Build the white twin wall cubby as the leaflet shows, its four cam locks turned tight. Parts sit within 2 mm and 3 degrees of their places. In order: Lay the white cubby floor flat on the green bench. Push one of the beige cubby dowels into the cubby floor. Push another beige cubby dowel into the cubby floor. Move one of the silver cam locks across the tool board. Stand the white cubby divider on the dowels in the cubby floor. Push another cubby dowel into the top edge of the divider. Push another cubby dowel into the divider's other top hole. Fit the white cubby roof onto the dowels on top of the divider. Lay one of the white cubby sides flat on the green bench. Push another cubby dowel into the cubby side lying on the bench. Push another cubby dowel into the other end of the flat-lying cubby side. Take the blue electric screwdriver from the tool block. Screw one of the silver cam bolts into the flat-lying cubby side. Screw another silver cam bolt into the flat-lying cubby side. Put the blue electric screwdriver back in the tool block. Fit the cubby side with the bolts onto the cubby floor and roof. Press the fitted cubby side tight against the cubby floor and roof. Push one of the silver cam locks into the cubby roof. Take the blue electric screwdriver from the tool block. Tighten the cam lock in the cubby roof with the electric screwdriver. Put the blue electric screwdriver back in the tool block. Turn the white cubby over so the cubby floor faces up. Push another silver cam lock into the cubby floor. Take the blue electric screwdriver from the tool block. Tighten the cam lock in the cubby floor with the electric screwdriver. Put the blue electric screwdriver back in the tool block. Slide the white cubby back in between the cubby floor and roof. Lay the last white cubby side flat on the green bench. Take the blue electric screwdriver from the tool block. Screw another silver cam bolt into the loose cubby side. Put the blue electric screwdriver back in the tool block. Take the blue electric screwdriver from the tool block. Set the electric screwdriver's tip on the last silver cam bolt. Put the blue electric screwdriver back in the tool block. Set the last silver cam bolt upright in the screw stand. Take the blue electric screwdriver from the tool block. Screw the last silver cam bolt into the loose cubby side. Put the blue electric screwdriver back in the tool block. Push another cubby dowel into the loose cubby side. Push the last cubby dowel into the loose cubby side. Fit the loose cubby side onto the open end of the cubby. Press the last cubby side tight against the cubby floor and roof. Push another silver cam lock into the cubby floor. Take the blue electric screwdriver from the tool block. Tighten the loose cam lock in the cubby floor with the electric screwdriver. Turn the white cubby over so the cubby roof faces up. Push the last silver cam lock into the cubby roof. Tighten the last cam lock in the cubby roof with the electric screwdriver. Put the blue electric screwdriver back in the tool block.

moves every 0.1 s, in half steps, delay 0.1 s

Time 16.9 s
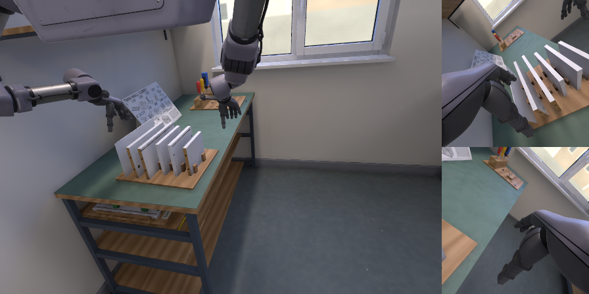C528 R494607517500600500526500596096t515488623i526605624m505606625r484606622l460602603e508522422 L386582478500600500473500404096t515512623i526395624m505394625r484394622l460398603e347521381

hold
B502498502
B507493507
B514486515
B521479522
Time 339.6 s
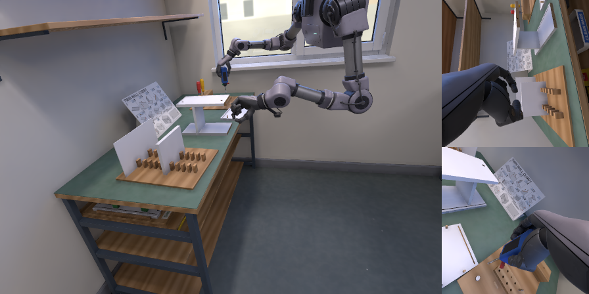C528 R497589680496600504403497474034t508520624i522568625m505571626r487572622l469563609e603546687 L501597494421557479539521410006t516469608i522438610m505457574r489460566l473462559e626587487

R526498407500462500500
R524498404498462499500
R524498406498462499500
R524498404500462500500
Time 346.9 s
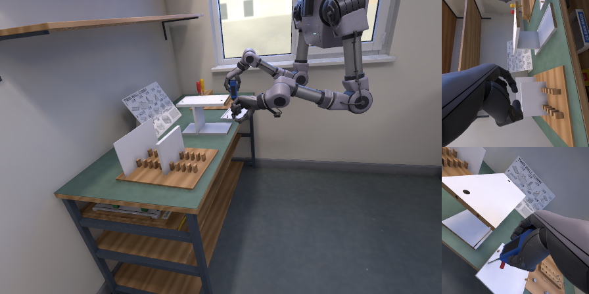C528 R507600625497600505401497512034t508520624i522567625m505571626r487572622l469563609e602589606 L501597494421557479539521410006t516469608i522438610m505457574r489460566l473462559e626587487

hold
hold
hold
hold
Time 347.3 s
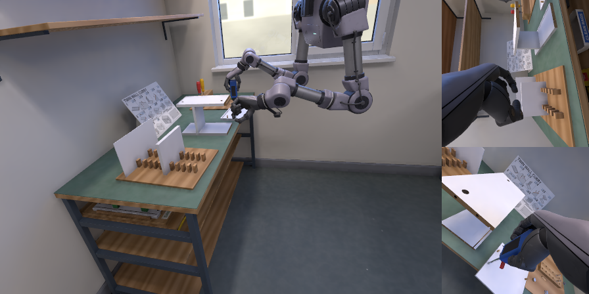C528 R507600625497600505401497513034t508520624i522567625m505571626r487572622l469563609e602589606 L501597494421557479539521410006t516469608i522438610m505457574r489460566l473462559e626587487

hold
hold
hold
hold
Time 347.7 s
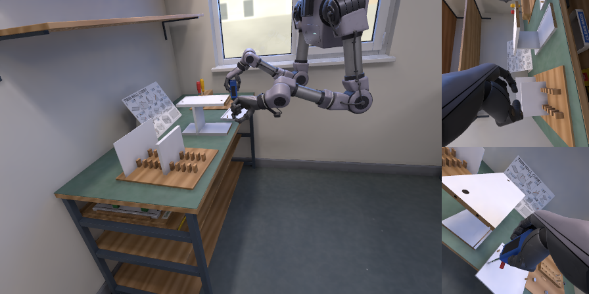C528 R507600625497600505401497513034t508520624i522567625m505571626r487572622l469563609e602589606 L501597494421557479539521410006t516469608i522438610m505457574r489460566l473462559e626587487

hold
hold
hold
hold
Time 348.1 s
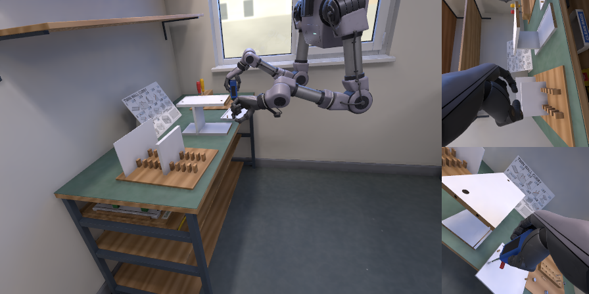C528 R507600625497600505401497513034t508520624i522567625m505571626r487572622l469563609e602589606 L501597494421557479539521410006t516469608i522438610m505457574r489460566l473462559e626587487

hold
hold
hold
hold
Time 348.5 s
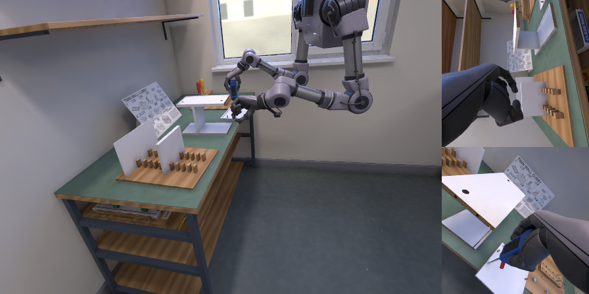C528 R507600625497600505401497513034t508520624i522567625m505571626r487572622l469563609e602589606 L501597494421557479539521410006t516469608i522438610m505457574r489460566l473462559e626587487

hold
R503508499
R503512499
R503514499
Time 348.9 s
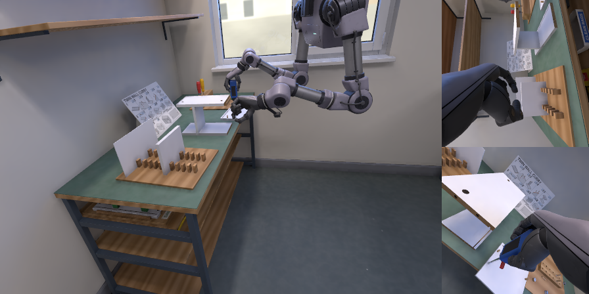C528 R507600625497600505401497513034t508520624i522567625m505571626r487572622l469563609e602589605 L501597494421557479539521410006t516469608i522438610m505457574r489460566l473462559e626587487

R503516499
R504518500
R504520500
R505520498
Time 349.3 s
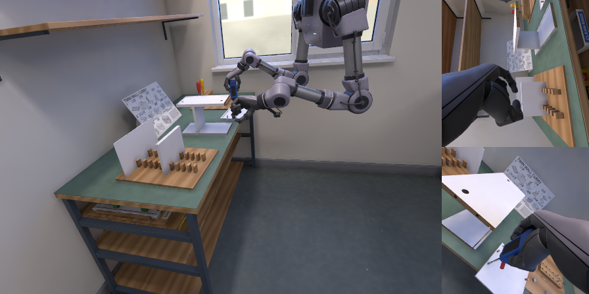C528 R507600625497600505401496513034t507520624i522567625m505571625r487572622l469563609e603589606 L501597494421557479539521410006t516469608i522438610m505457574r489460566l473462559e626587487

R505520498t511541485m500486496r500495499
R505520498
hold
R505520498
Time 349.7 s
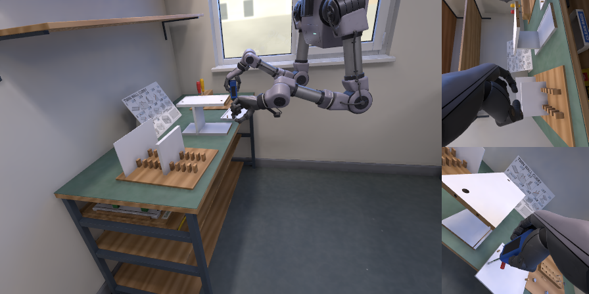C528 R507601625497600506401496513034t507520623i522567625m505571626r487573622l469563609e603589605 L501597494421557479539521410006t516469608i522438610m505457574r489460566l473462559e626587487

R505520498
hold
R504520500
R504520500
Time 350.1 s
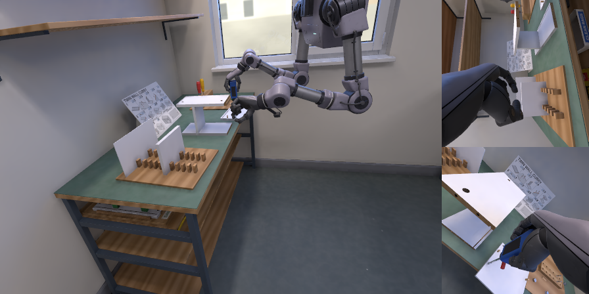C528 R507601625497600506401496513034t506520623i522567625m505571626r487573622l469563609e603589605 L501597494421557479539521410006t516469608i522438610m505457574r489460566l473462559e626587487

hold
R507520499
R505520498
R505520498
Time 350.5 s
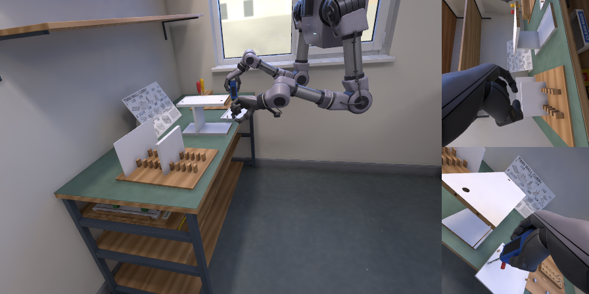C528 R507601625497600506401496513034t505520623i522566625m505571626r487574622l469563609e603589606 L501597494421557479539521410006t516469608i522438610m505457574r489460566l473462559e626587487

R505520498
hold
hold
hold
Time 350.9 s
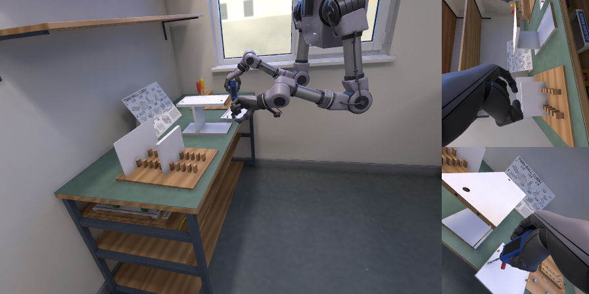C528 R507602625497600506401496513034t505520623i522566625m505571626r487574622l469563609e603589606 L501597494421557479539521410006t516469608i522438610m505457574r489460566l473462559e626587487

hold
hold
hold
hold
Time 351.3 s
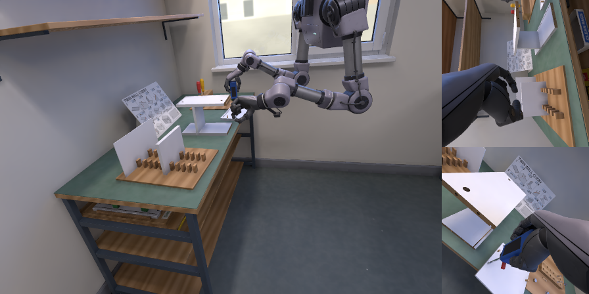C528 R507602625497600506401496512034t505520623i522566625m505571626r487574622l469563609e604589606 L501597494421557479539521410006t516469608i522438610m505457574r489460566l473462559e626587487

hold
hold
hold
hold
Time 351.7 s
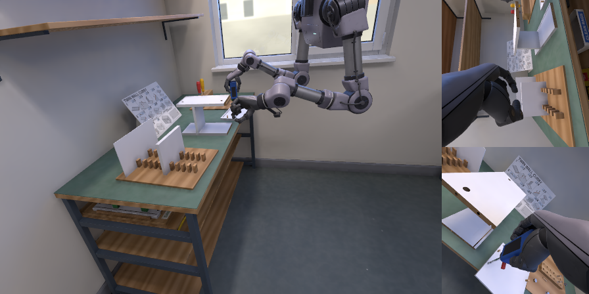C528 R507602625497600506401496512034t505520623i522566625m505571626r487574622l469563609e604589606 L501597494421557479539521410006t516469608i522438610m505457574r489460566l473462559e626587487

hold
hold
hold
hold
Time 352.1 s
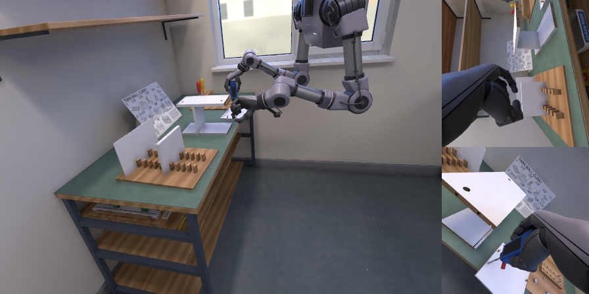C528 R507602625497600506401496512034t505520623i522566625m505571626r487574622l469563609e604589606 L501597494421557479539521410006t516469608i522438610m505457574r489460566l473462559e626587487

hold
hold
hold
hold
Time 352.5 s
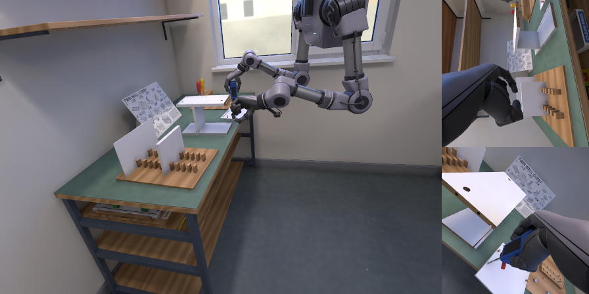C528 R507602625497600506401496512034t504520623i522566625m505571626r487574622l469563609e604589606 L501597494421557479539521410006t516469608i522438610m505457574r489460566l473462559e626587487

hold
hold
R504518500
R505520498
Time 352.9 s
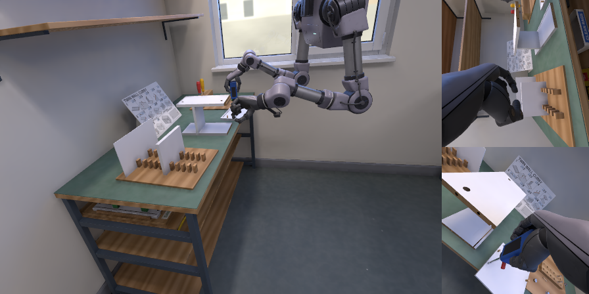C528 R507602625497600506401496513034t505520623i522566625m505571626r487574622l469563609e604589606 L501597494421557479539521410006t516469608i522438610m505457574r489460566l473462559e626587487

hold
hold
hold
hold
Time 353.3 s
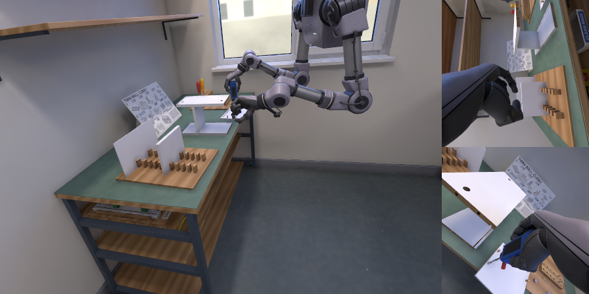C528 R507602625497600506401496512034t504520623i522566625m505571626r487574622l469563609e604589606 L501597494421557479539521410006t516469608i522438610m505457574r489460566l473462559e626587487

hold
hold
hold
hold
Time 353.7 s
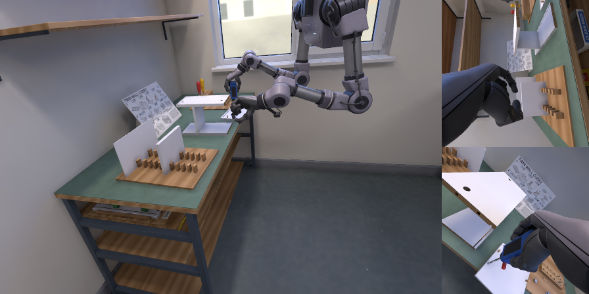C528 R507602625497600506401496512033t503520623i522566625m505571626r487575622l469563609e604589606 L501597494421557479539521410006t516469608i522438610m505457574r489460566l473462559e626587487

hold
R507520499
R507522499
Rr500494499
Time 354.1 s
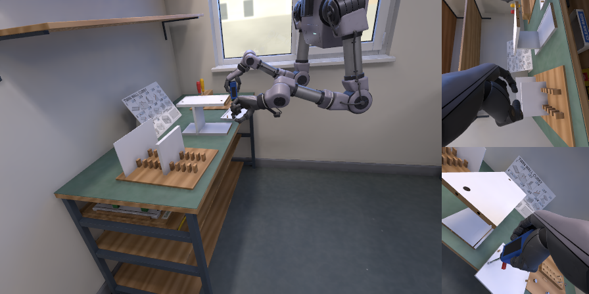C528 R507602625496600506401496512033t502520623i522565624m505571626r487575622l469563609e604589606 L501597494421557479539521410006t516469608i522438610m505457574r489460566l473462559e626587487

hold
hold
hold
hold
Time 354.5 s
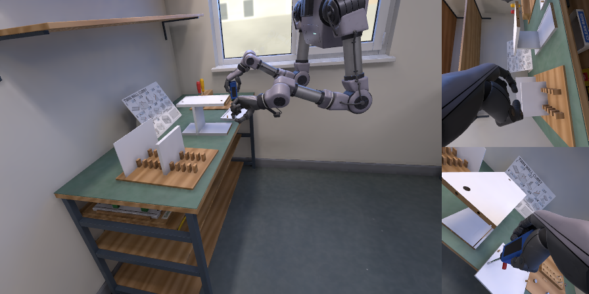C528 R507602625496600506401496512033t501520622i522565624m505571626r487576622l469563609e604589606 L501597494421557479539521410006t516469608i522438610m505457574r489460566l473462559e626587487

hold
hold
hold
R505512498
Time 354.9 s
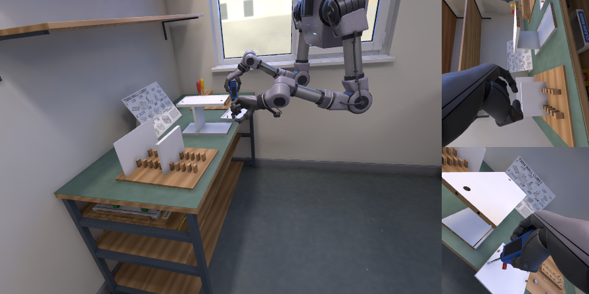C528 R507602625496600506401496512033t501520622i522565624m505571626r487576622l469563609e604589606 L501597494421557479539521410006t516469608i522438610m505457574r489460566l473462559e626587487

R503504499
R500494500
R498484499t513541486
R498476499
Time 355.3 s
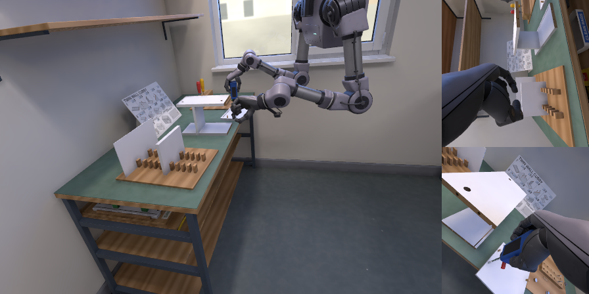C528 R507601625498600505401497513034t508519624i522567625m505571626r487572622l469563609e602589606 L501597494421557479539521410006t516469608i522438610m505457574r489460566l473462559e626588487

R498472499t506541485i498478492
R497480501
R499486502t505541485
hold
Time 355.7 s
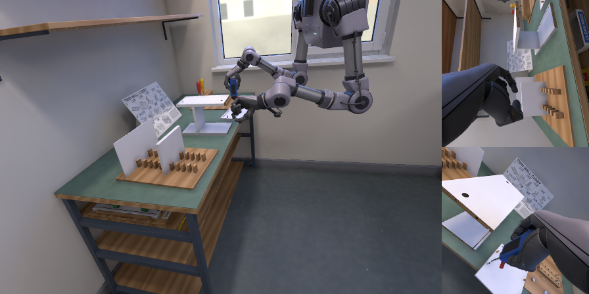C528 R507597625498600505401497513034t507520623i522567625m505571626r487573622l469563609e600589605 L501597494421557479539521410006t516469608i522438610m505457574r489460566l473462559e626588487

Rt506540485
hold
hold
Rt508539486
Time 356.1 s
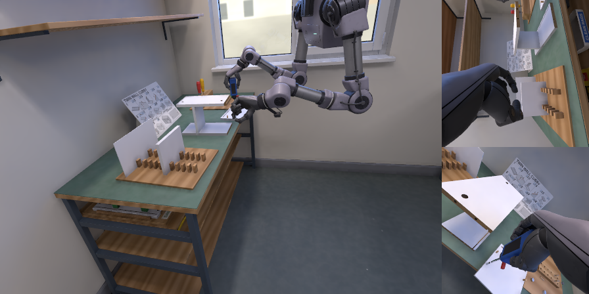C528 R507596625497600505401497513033t504520623i522566625m505571626r487574622l469563609e600589605 L501597494421557479539521410006t516469608i522438610m505457574r489460566l473462559e626587487

hold
hold
hold
Rt508539487 B501500499
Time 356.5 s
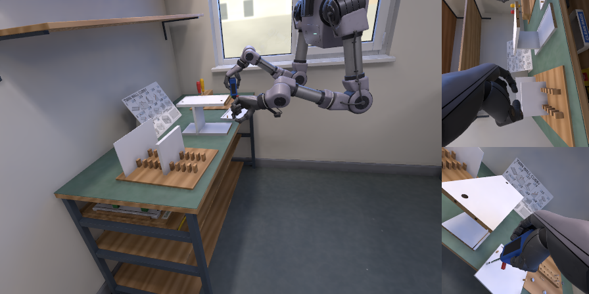C528 R507596625497600505401497513033t503520623i522566625m505571626r487575622l469563609e600589605 L501597494421557479539521410006t516469608i522438610m505457574r489460566l473462559e626587487

B507499496
B517498491
B529495484
B541493478
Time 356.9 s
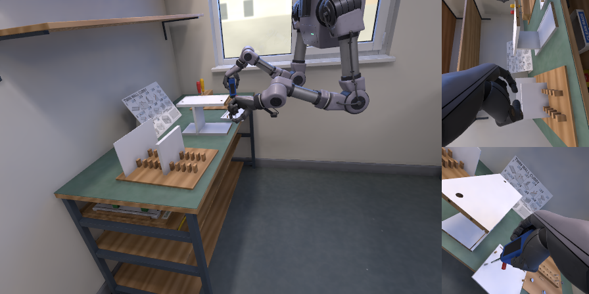C528 R503597629498600505401497516033t502520623i522565625m505571626r487575622l469563609e595589607 L493597497420557481537521409006t516469608i522438610m505457574r489460566l473462559e618587488

B550491473
B557490469
B562489466
B564489465
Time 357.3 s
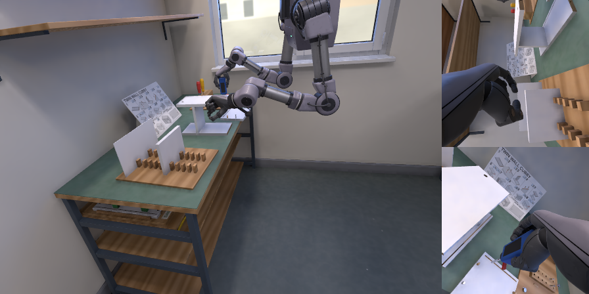C528 R486597644498600505403497525033t502520623i522565625m505571626r487575622l469563609e576589613 L464597514419557488528521406006t516469608i522438610m505457574r489460566l473462559e588588493

B563488465
B559489467
R502500501 B556490469
B549492474
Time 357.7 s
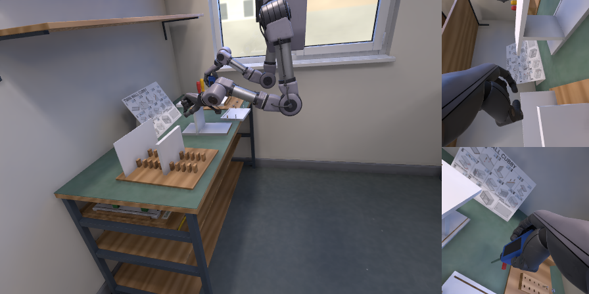C528 R469597662498600505406497534033t502520623i522565625m505571626r487575622l469563609e556589623 L435597535418557497519521404006t516469608i522438610m505457574r489460566l473462559e555588502

Rt508539487i499481493r501494499 B538493480
B527495485
B515497491
hold
